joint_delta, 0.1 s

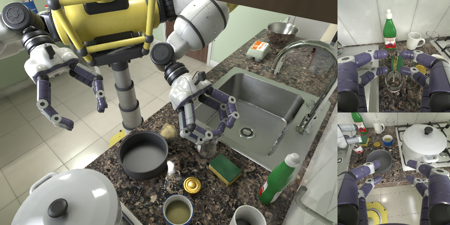R joints 102 54 -79 139 -113 77 -23, 629 -190 1124, 69 28 -67, 37 -93 0, 88, tips 30 -57 234, 29 57 235, -29 57 235, -29 -57 235. L joints 121 23 -124 117 -132 84 30, 824 209 1048, 84 27 -47, 31 -95 0, 35, tips 29 30 211, 29 -30 211, -29 -30 211, -29 31 211. Torso joints 580. Camera 1160 -87 1569, -67 23 -70, 36 93 -3

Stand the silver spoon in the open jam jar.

R500500500500500500500499t500500500i500500500m500500500r500500500 L506499507512508511504501t500500499i500500500r500500500
